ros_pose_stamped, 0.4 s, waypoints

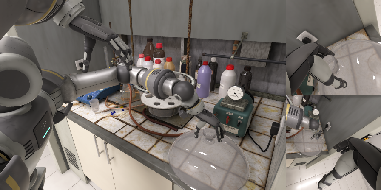R 365 5 456, 0 0 -100, 100 0 0, 81, tips 13 -10 103, 18 89 104, 3 90 105, -11 90 102, -24 88 86. L 680 96 125, 0 0 -100, -92 39 0, 68, tips 13 0 105, 17 -81 107, 4 -80 105, -11 -80 103, -23 -80 90. Camera 417 -397 574, 6 89 -45, 99 -10 -6
right_pose: {position: {x: 0.3650, y: 0.0045, z: 0.4561}, orientation: {x: -0.707, y: -0.707, z: 0.000, w: 0.000}}
right_gripper: {position: 0.0806}
right_thumb: {thumb_x: 0.0125, thumb_y: -0.0103, thumb_z: 0.1033}
right_index: {index_x: 0.0178, index_y: 0.0890, index_z: 0.1043}
right_middle: {middle_x: 0.0033, middle_y: 0.0896, middle_z: 0.1053}
right_ring: {ring_x: -0.0106, ring_y: 0.0899, ring_z: 0.1022}
right_little: {little_x: -0.0237, little_y: 0.0878, little_z: 0.0858}
left_pose: {position: {x: 0.6797, y: 0.0955, z: 0.1249}, orientation: {x: 0.554, y: -0.833, z: 0.000, w: 0.002}}
left_gripper: {position: 0.0681}
left_thumb: {thumb_x: 0.0127, thumb_y: 0.0003, thumb_z: 0.1046}
left_index: {index_x: 0.0171, index_y: -0.0811, index_z: 0.1066}
left_middle: {middle_x: 0.0036, middle_y: -0.0796, middle_z: 0.1055}
left_ring: {ring_x: -0.0109, ring_y: -0.0804, ring_z: 0.1025}
left_little: {little_x: -0.0228, little_y: -0.0795, little_z: 0.0900}

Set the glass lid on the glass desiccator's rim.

right_pose: {position: {x: 0.3652, y: 0.0044, z: 0.4559}, orientation: {x: -0.707, y: -0.707, z: 0.000, w: 0.001}}
left_pose: {position: {x: 0.6797, y: 0.0953, z: 0.1247}, orientation: {x: 0.558, y: -0.830, z: -0.002, w: 0.002}}
left_gripper: {position: 0.0636}
left_thumb: {thumb_x: 0.0127, thumb_y: -0.0029, thumb_z: 0.1054}
left_index: {index_x: 0.0172, index_y: -0.0816, index_z: 0.1051}
left_middle: {middle_x: 0.0036, middle_y: -0.0749, middle_z: 0.1054}
left_ring: {ring_x: -0.0108, ring_y: -0.0762, ring_z: 0.1023}
left_little: {little_x: -0.0229, little_y: -0.0744, little_z: 0.0914}
